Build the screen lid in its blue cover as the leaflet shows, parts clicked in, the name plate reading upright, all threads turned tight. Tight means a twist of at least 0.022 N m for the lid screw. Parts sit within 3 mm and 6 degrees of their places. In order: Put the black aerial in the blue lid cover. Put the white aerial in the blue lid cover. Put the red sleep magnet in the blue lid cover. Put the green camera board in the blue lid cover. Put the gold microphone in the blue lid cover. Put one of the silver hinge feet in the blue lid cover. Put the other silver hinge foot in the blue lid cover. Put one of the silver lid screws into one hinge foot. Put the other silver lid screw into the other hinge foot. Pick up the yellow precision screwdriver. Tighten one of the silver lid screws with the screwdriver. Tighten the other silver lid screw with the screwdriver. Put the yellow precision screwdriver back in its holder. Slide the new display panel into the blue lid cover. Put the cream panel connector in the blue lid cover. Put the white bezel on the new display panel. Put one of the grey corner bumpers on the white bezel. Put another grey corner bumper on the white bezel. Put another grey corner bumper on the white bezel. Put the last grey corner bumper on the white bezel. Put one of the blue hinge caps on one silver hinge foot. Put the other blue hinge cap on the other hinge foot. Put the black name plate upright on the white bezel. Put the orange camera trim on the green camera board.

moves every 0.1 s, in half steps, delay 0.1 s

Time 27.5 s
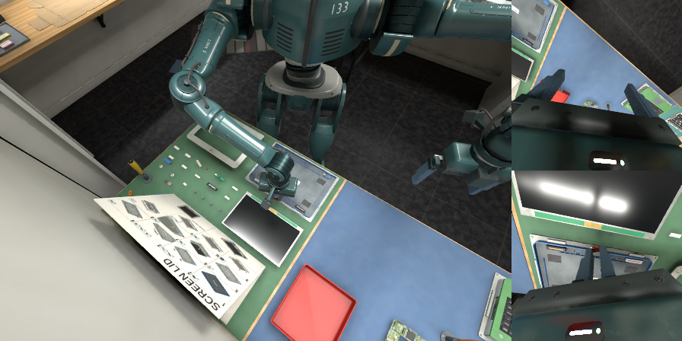C561 R513691327500600501404500528013e454608365 L604631310499600500597501477110e653575367

R542516501500548500500
R532522501500528500500
R522526500
R512518501
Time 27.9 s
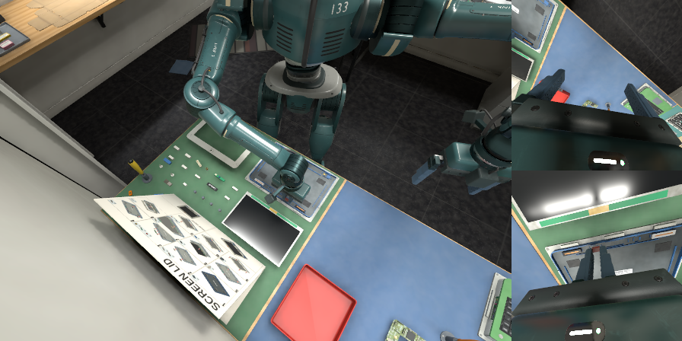C561 R522694327500600501419499559013e462612364 L604631310499600500597501477110e653575367

hold
hold
hold
hold
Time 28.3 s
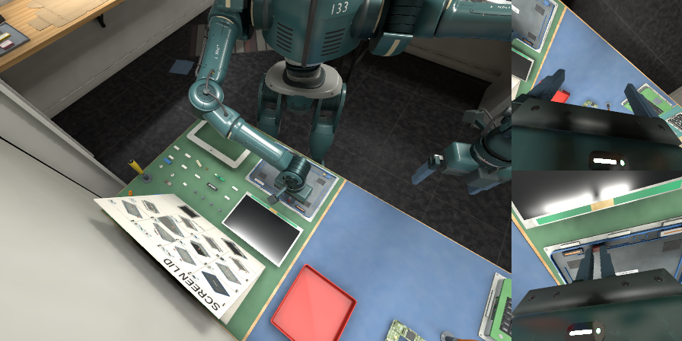C561 R524697328500600501419500559013e464613364 L604631310499600500597501477110e653575367

hold
R500502500
R498504500
R500506500
R500506500
hold
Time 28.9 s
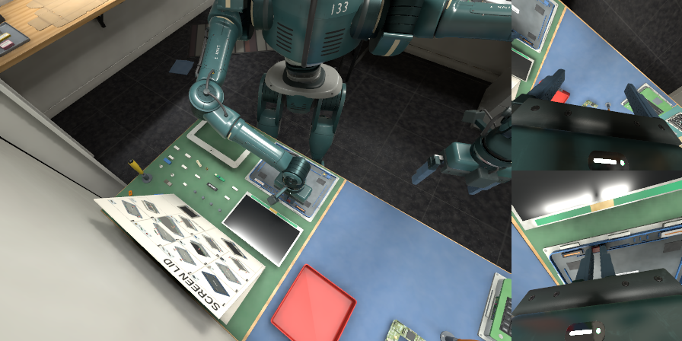C561 R524698327500600501419500559013e464614364 L604631310499600500597501477110e653575367

R500504500
R500508500
R500510500
R500512500
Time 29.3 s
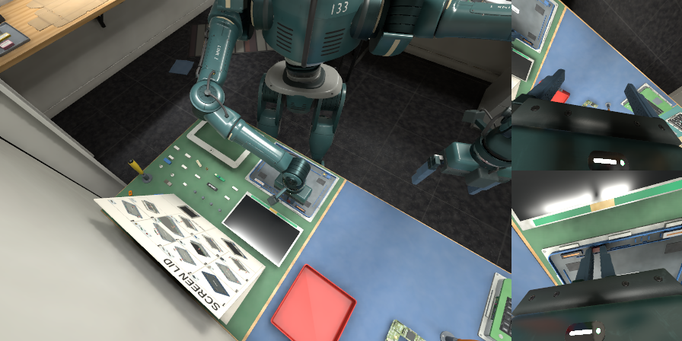C561 R524699328500600501419500559013e465614364 L604631310499600500597501477110e653575367

R500516500
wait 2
R500514500
R500510500
R500506500
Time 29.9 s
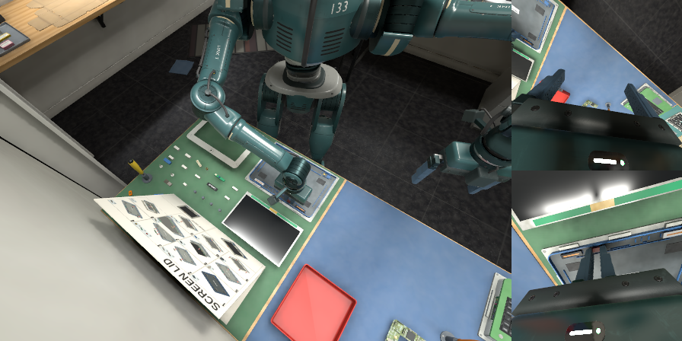C561 R524699328500600501419500559013e465615364 L604631310499600500597501477110e653575367

R500502500500500498510
R500500500500500498505
hold
hold
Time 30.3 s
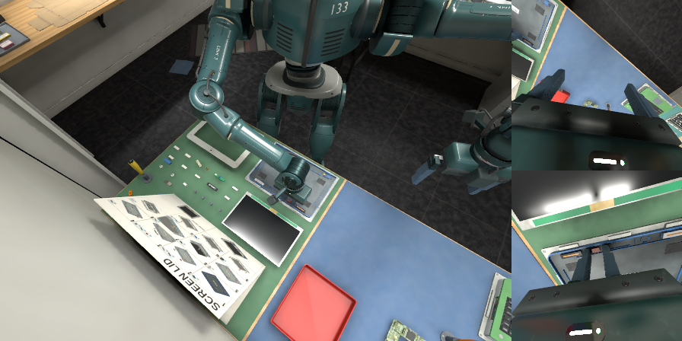C561 R523699328501600501419500559018e464615364 L604631310499600500597501477110e653575367

hold
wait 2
R500492500 L500492500
R496482500 L500486500
R479468508
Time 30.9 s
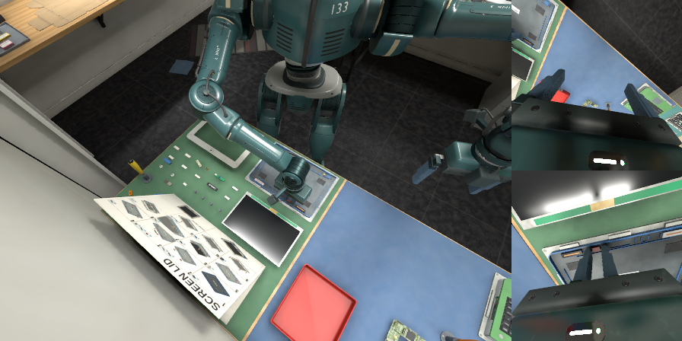C561 R524697327501600501419500559018e464614364 L604630310499600500597501477110e653575367

R453460518500500500540
R422472527500502500540 L500504500
R397490537500500500539e404476534
R387500541e401476544 L500504500
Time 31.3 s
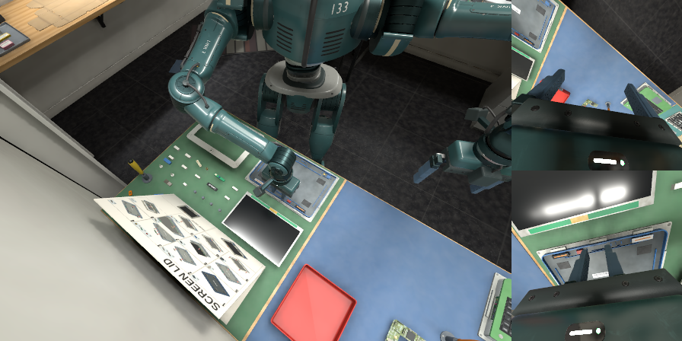C561 R511691332501600500420500559034e453609366 L604629310499600500597501477110e653575367

R385500542 L500504500
R385500542 L500504502
R385502544
R391502541 L500502500
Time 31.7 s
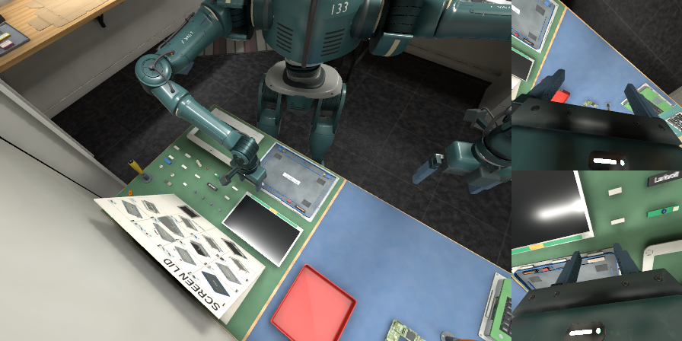C561 R486691341501600500419501559059e431605378 L604630310499600500597501477110e653575367

R397502539 L500504500
R412504533e453484558
R428510528 L500502500
R451516518 L500502500
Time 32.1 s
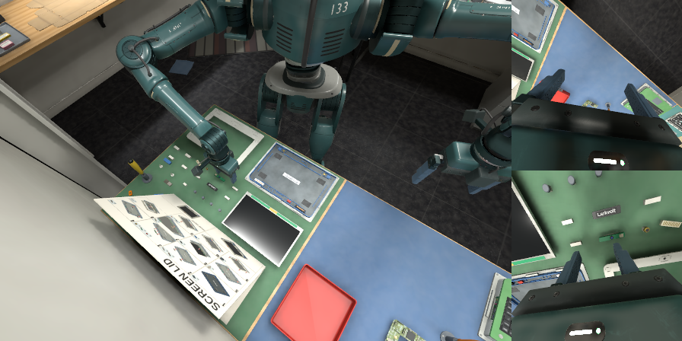C561 R465692349501600500419501559059e417602393 L604631310499600500597501477110e653575367

R469520511
R486514505
R496506502500502502500
R500500500
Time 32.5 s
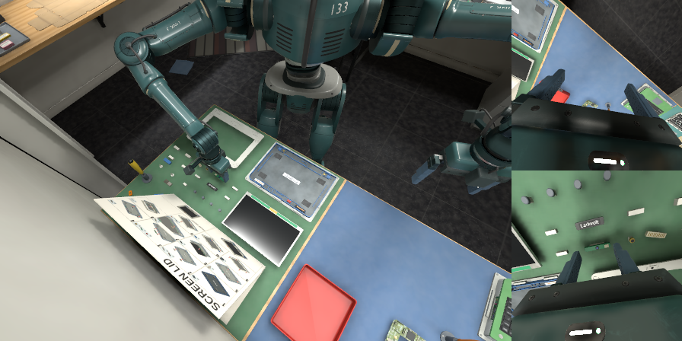C561 R460695351501600500419501559059e414602398 L604631310499600500597501477110e653575367

hold
R500500500
R500508500
R500516502
R500518502
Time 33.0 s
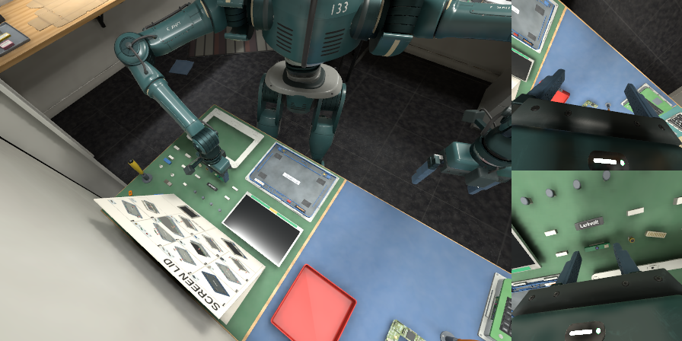C561 R460696351500600500420500560059e414603398 L604631310499600500597501477110e653575367

R500514500
R500508500
R500504500
hold
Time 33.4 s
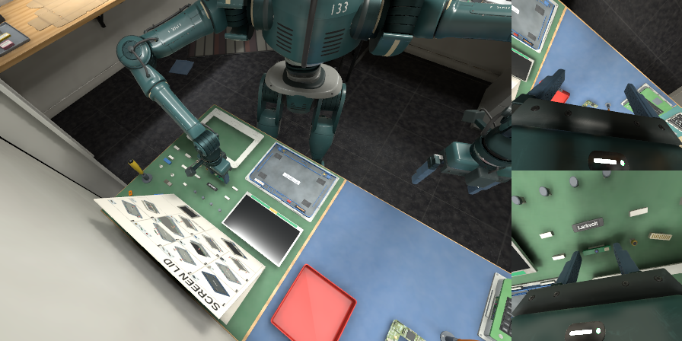C561 R460699351500600500420500560059e415604397 L604631310499600500597501477110e653575367

hold
R500500500500500500460
R500500500500500500460
R500500500500500500460
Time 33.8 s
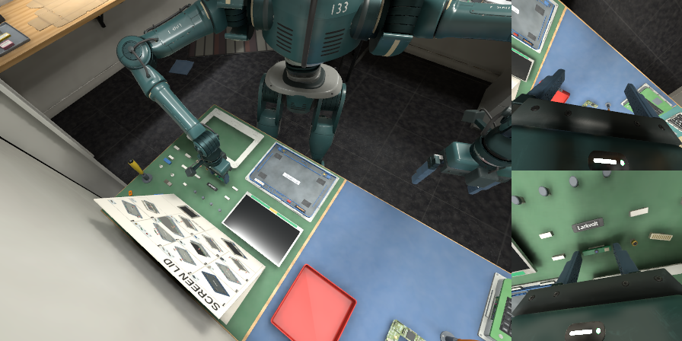C561 R460699351500600500420500560053e415604397 L604631310499600500597501477110e653575367

R500500500500500500460
R500500500500500500490
R500500500500500500490
R500500500500500500490
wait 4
R500490500
R502480498
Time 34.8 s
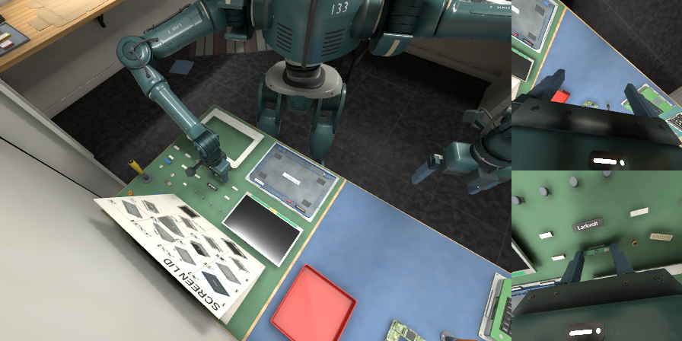C561 R460699351500600500420500560049e415604397 L604631310499600500597501477110e653575367

R517468493
R539462487
R568472478
R594488470e551502432
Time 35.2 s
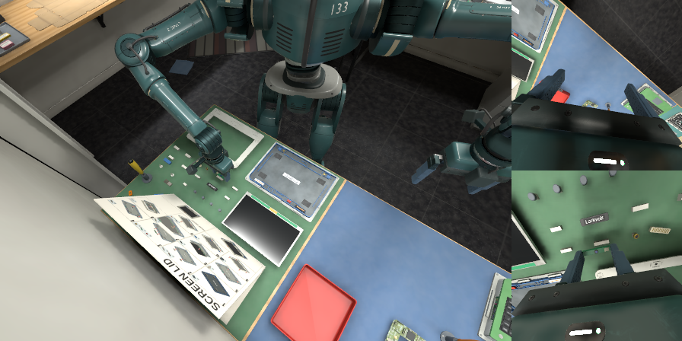C561 R463693350500600500420500560049e415602396 L604631310499600500597501477110e653575367

R603498465
R605500463
R605502465
R604500467
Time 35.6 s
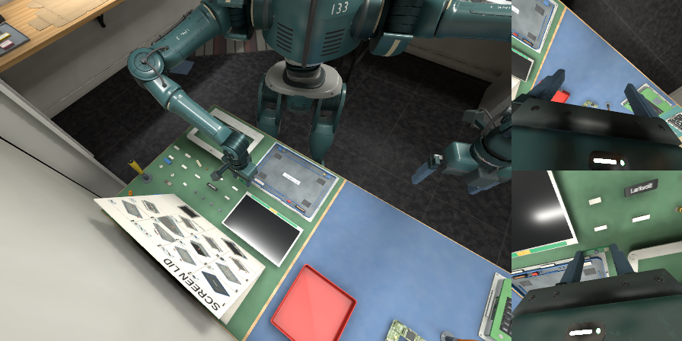C561 R485691343500600501420499560049e428604381 L604631310500600500597501477110e653575367

R600500468
R590504470e575512458
R572514476e566512468
R555522483
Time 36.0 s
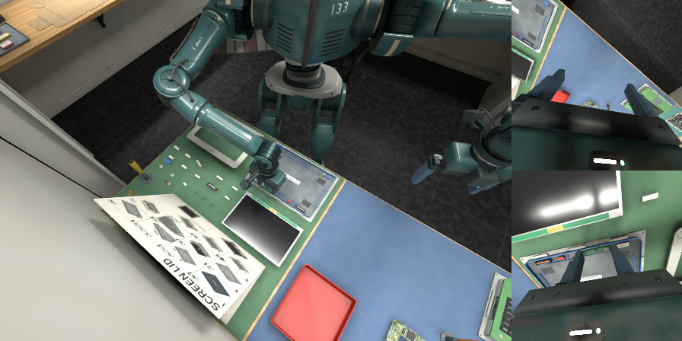C561 R506692336500600501420499560049e445608369 L604631310500600500597501477110e653575367

R535526489
R517524493
R506514498
R502506500
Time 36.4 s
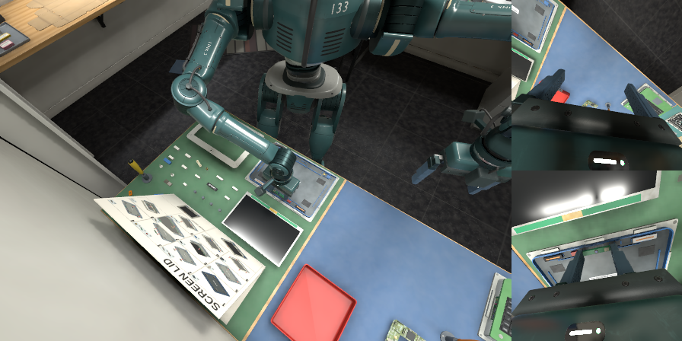C561 R514696333500600501420500560049e454611366 L604631310499600500597501477110e653575367

hold
R500500500
hold
R500502500
R500504500
R500506500
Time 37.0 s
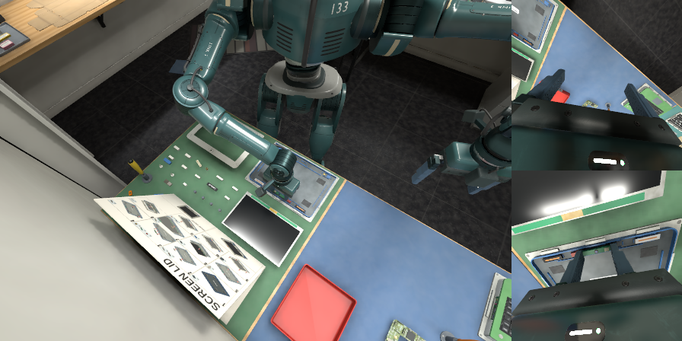C561 R515697333500600500420500560049e454612366 L604631310499600500597501477110e653575367

R498506498
R498504500
R500504502
R500504500
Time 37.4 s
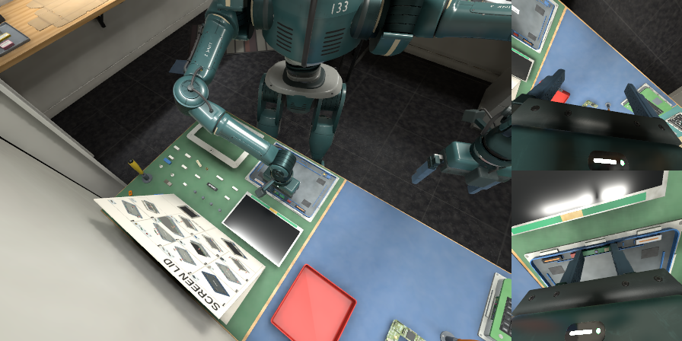C561 R515698333501600500420500559049e454612366 L604631310499600500597501477110e653575367

hold
hold
R500506500502500500510
R500506500502500500505
hold
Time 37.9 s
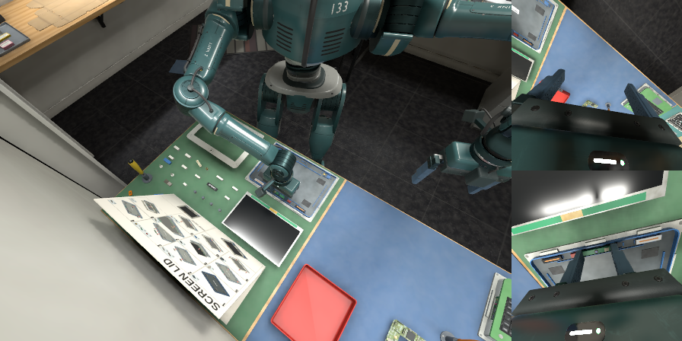C561 R515698333501600501420500560051e454612367 L604631310499600500597501477110e653575367

hold
R498504500
R498500500
R500494500
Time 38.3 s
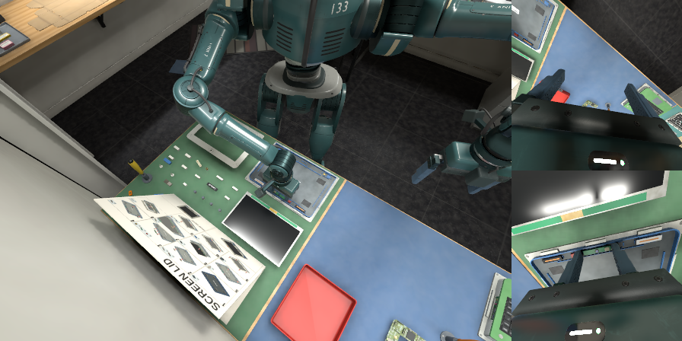C561 R515698333501600501420501559054e454613367 L604631310499600500597501477110e653575367

R500494500500500502500
L500500500
hold
R500500500500500500460
R500500500500500500460
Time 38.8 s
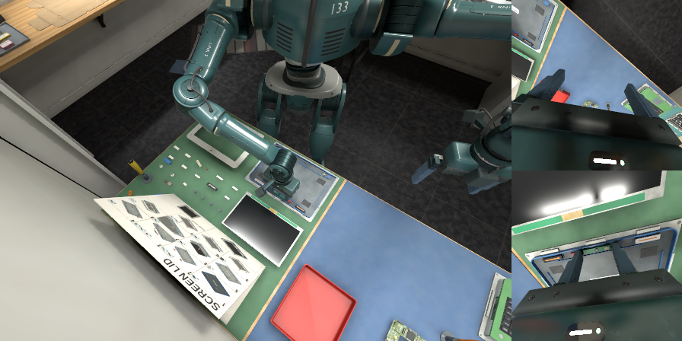C561 R515697333500600501420500559054e454612366 L604631310499600500597501477110e653575367

R500500500500500500460
R500500500500500500466
hold
hold
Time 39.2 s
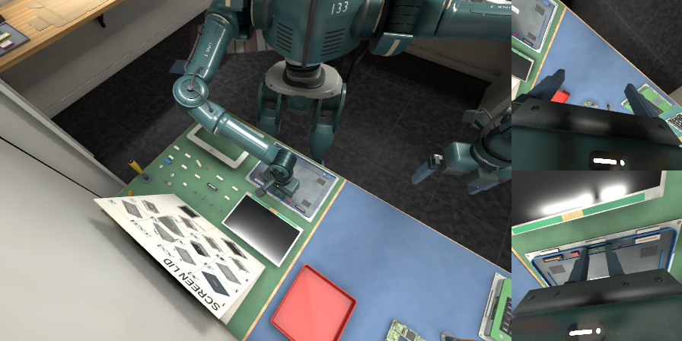C561 R515697333500600501420500559025e454612366 L604631310499600500597501477110e653575367

hold
hold
hold
R500504500
R500506500
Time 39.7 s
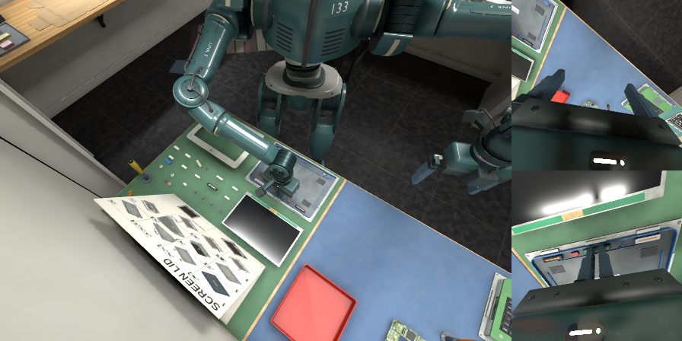C561 R515697333500600501420500559009e454612366 L604631310499600500597501477110e653575367

R500510500
R500512500
R500516500
R498520500
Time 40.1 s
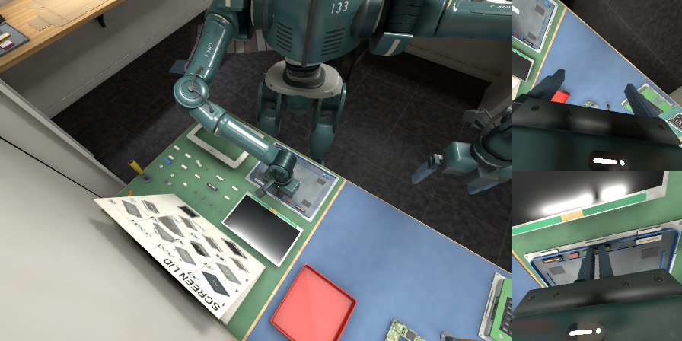C561 R515698333500600501420500559009e455613366 L604631310499600500597501477110e653575367

hold
hold
R498514500
R500508500
R500500500
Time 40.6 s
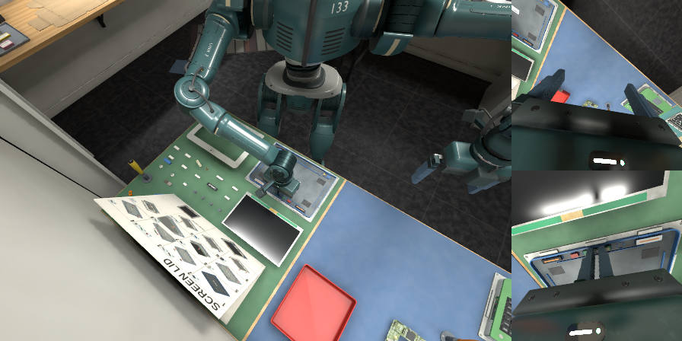C561 R515698333500600501420500559009e455613366 L604631310499600500597501477110e653575367

R498492500
R500490500
L500498500500500498500
hold
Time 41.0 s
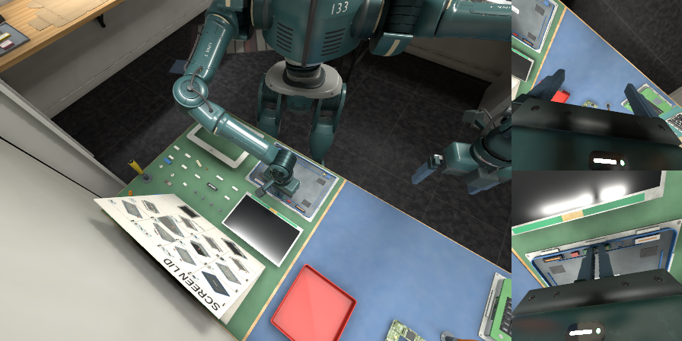C561 R515697333500600501420500559009e454612366 L604631310500600500597501477110e653575367

R500500500
R500498500 L500500500
R500492500 L500492500
R494482502 L500486500
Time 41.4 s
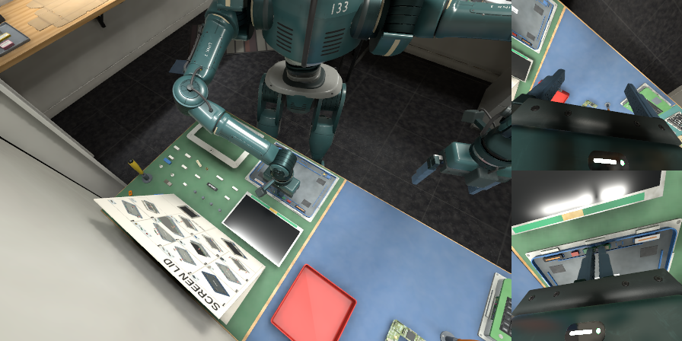C561 R515697333500600501420500559009e454612366 L604631310500600501597500477110e653575367

R467474513
R436472525500500500509
R407482538 L500504500
R391494545e404476554
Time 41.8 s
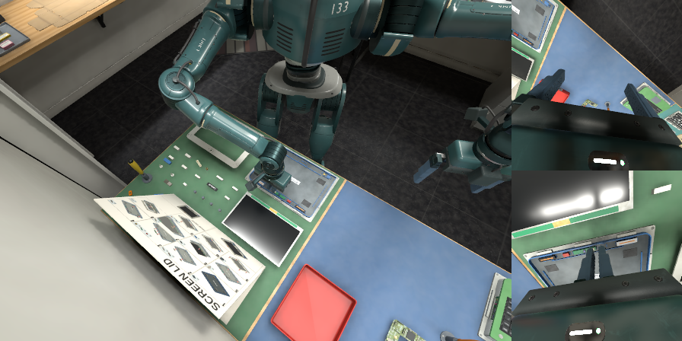C561 R508692336500600500420500559009e446608369 L604629310500600500597500477110e653574367

R384500548e409476562 L500504500
R384500548 L500504500
R384500548
R386500548 L500504500
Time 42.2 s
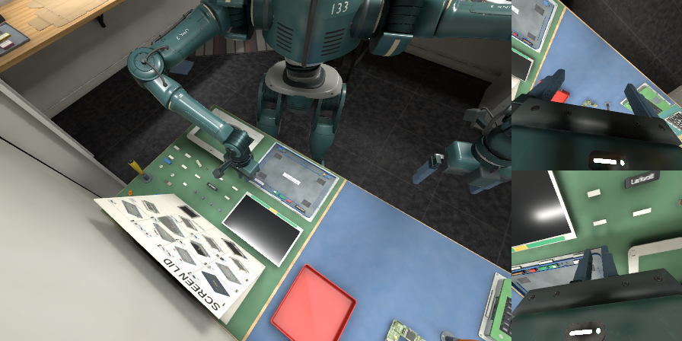C561 R480691347501600500420500559018e426603382 L604630310500600500597500477110e653575367

R388502547
R391502543 L500504500
R409504538e462488573
R426510530e474486554
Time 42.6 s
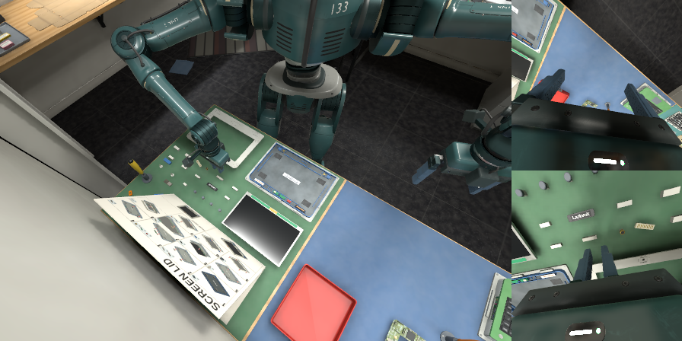C561 R457691357501600500420500559018e411601402 L604631310500600500597500477110e653575367

R449516520e487496533 L500502500e498494500
R467520513
R484512505
hold
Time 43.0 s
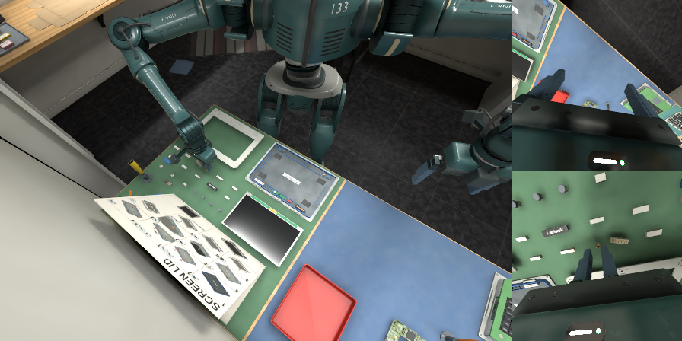C561 R447695361501600500420500559018e408600411 L604631310500600500597500477110e653574367

R500500500
hold
R500502500
R500508500
R500516502
R500516502
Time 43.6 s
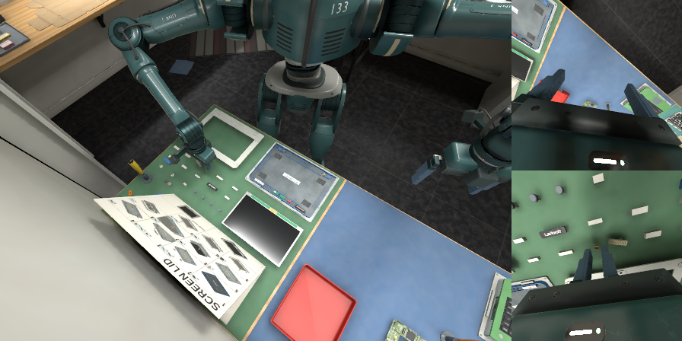C561 R446695361501600500420500559018e408600411 L604631310500600500597500477110e653574367

R500514500
hold
hold
R500500500500500500482
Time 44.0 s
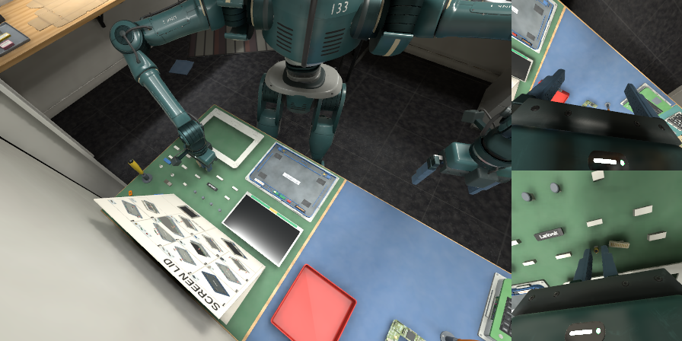C561 R447698361501600501420500559018e408601410 L604631310500600500597500477110e653574367

hold
hold
hold
hold
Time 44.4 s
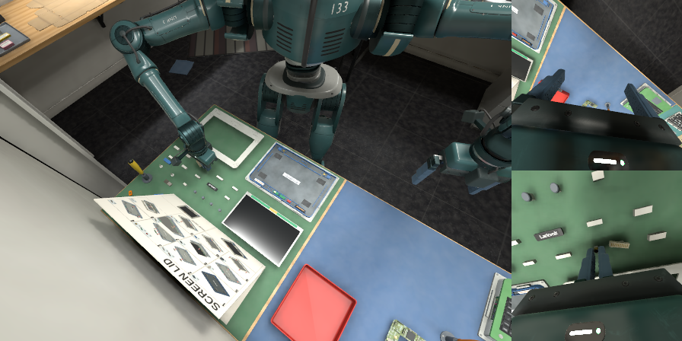C561 R446698361501600501420500559007e408601410 L604631310500600500597500477110e653574367

hold
R500492500
R506482498
R527470490
R553464482
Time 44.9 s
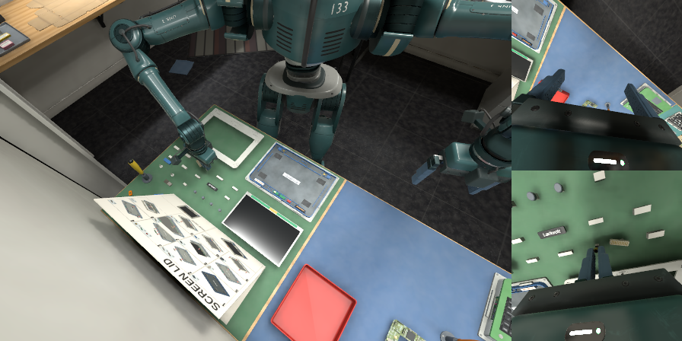C561 R448696360500600500420500559007e408601411 L604631310500600500597500477110e653574367

R580474471 L500502500
R599490464e541508418
R607500461e553508409
R609500459
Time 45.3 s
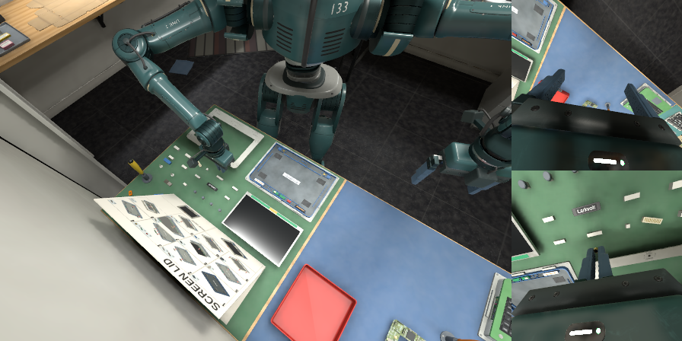C561 R466691354500600501420500559007e413601399 L604631310500600500597500477110e653574367

R607498461
R607500461
R603502463
R594504466
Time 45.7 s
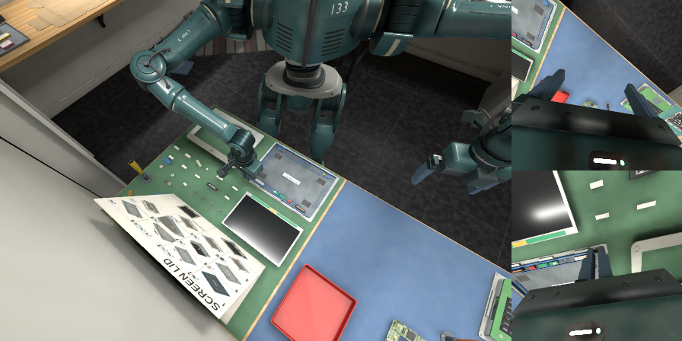C561 R489691345500600501420500559007e427604381 L604631310500600500597500477110e653574367

R578510473e563510457
R560518479
R539524485
R521524492
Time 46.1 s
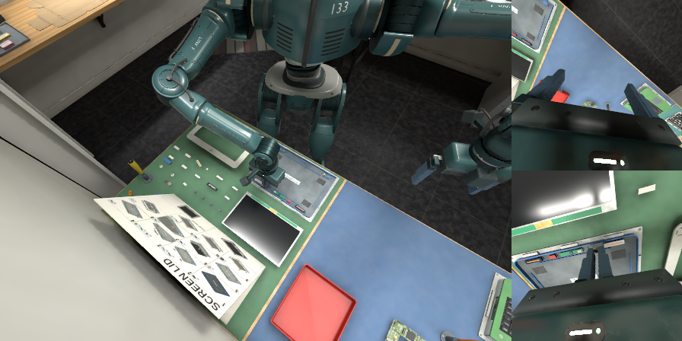C561 R505694340500600501420499559007e442608371 L604631310500600500597500477110e653574367

R508514497
R502504498
hold
R500500500
hold
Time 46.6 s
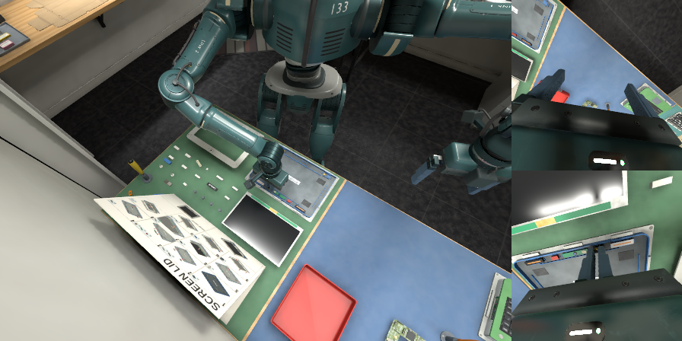C561 R506697339500600501420500559007e445610370 L604631310500600500597500477110e653574367

hold
hold
R498500502
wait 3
R500502498
R502504498
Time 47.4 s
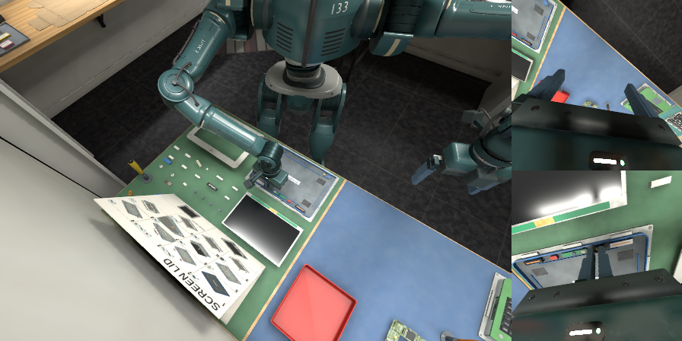C561 R506697340500600501420500559007e445610370 L604631310500600500597500477110e653574367

R502506500
R500506500
R500506502
R500504502
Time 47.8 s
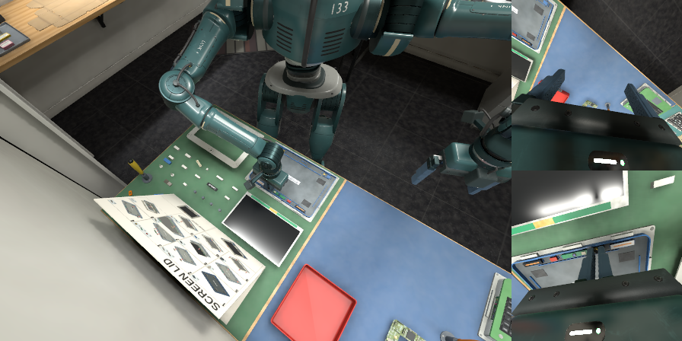C561 R506698339500600501420500559007e445611370 L604631310500600500597500477110e653574367

R500506500
R500510500
R500516500
R500520500
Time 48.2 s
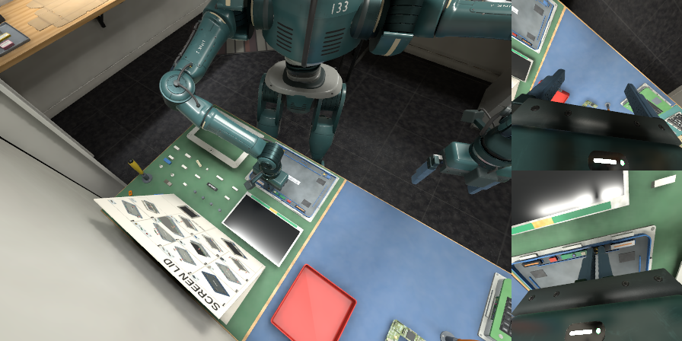C561 R506698340500600500420500559007e445611370 L604631310500600500597500477110e653574367

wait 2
R500512500
R500508500
R500502500
R500498500500498500510
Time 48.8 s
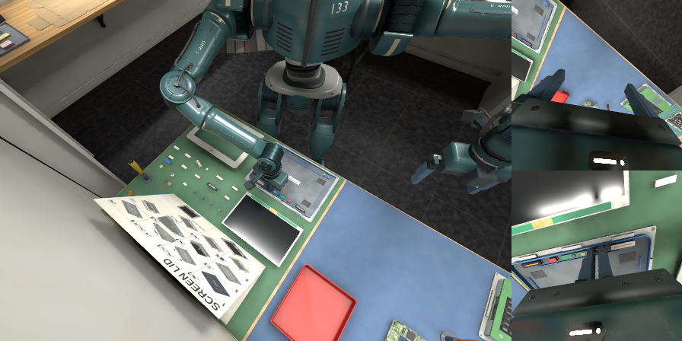C561 R506699339500600501420500559007e445612370 L604631310500600500597500477110e653574367

R500498500500498500505
R500498500500500500500
hold
hold
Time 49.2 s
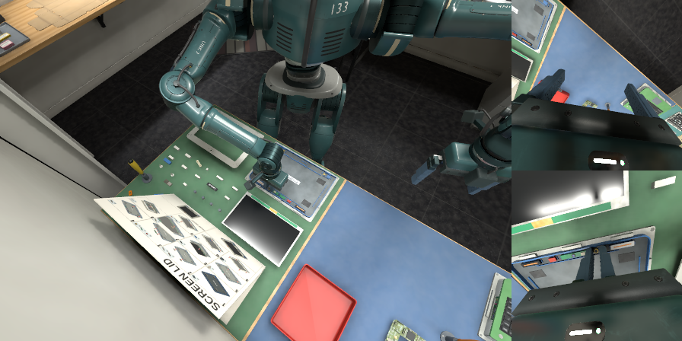C561 R506698340500600501419500559012e445611370 L604631310500600500597500477110e653574367

hold
R500490500 L500492500
R496480500 L500484500
R470470500
R438466503500500500513
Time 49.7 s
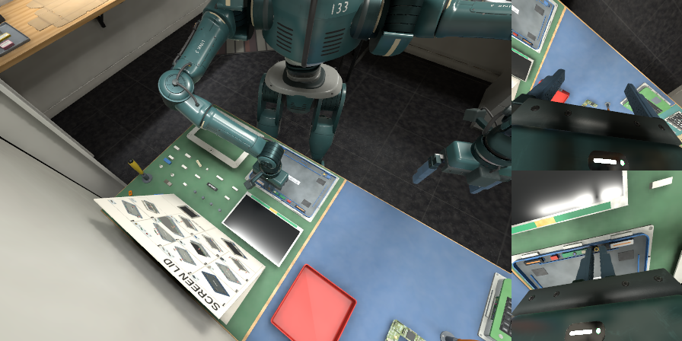C561 R506696340500600501419500559012e445610370 L604629310500600500597500477110e653574367

R408476506 L500502500
R390490507 L500504500
R380498508e429482558 L500504500
R378500508e433478562 L500504500
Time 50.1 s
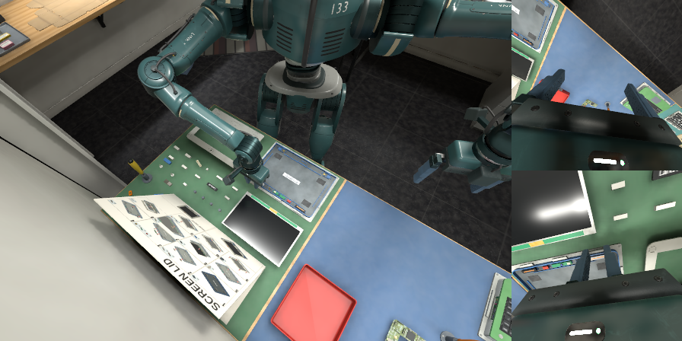C561 R491691340500600500419500559025e431605379 L604629310500600500597500477110e653574367

R380500508
R380502508 L500502502
R380502508 L500502502
R380500506 L500504500
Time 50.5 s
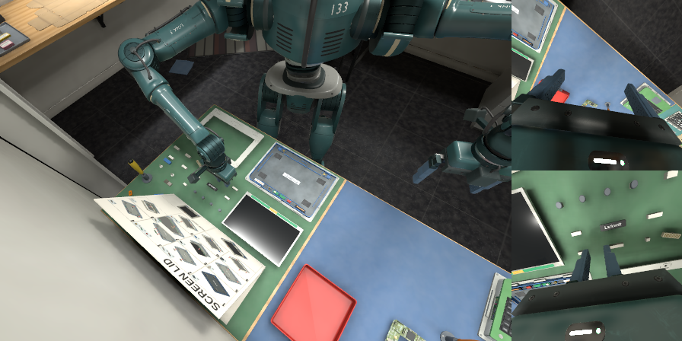C561 R462691342501600501419500559025e417602392 L604630310500600500597500477110e653574367

R380500506500498500500
R380500508e476492546
R384500508e481492540 L500502500
R392502507e486496529
